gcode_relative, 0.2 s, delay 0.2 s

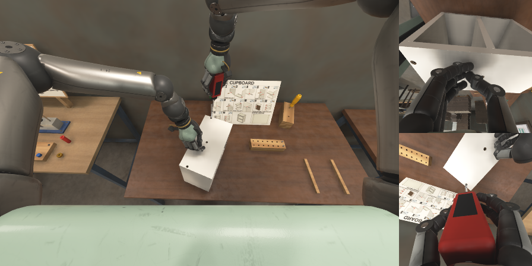R 601 -63 452, -1 1 -100, -37 93 1, 35, tips 0 -23 144, 23 28 146, 0 29 146, -23 -15 136. L 424 4 279, -14 -35 -92, 92 -39 0, 0, tips 0 8 144, 23 5 140, 0 -6 147, -23 -2 145. Base. Head 0 57. Camera 124 1 854, 54 0 -84, 0 -100 0

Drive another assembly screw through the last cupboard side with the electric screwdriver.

T1 G91 G1 X-0.4 Y-0.4 Z-4.8 A0.2 B0.0 C0.0 S20.4
